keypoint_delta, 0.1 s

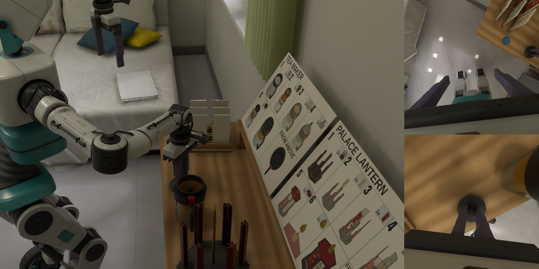R -68 895 1047, 0 100 0, -55 0 -84, 22. L -333 585 1368, 0 100 0, 65 0 -76, 128. Base. Camera 926, 0 56 83, 100 0 0

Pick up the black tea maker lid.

R500495500488499481512499519 L500500500 B500500500
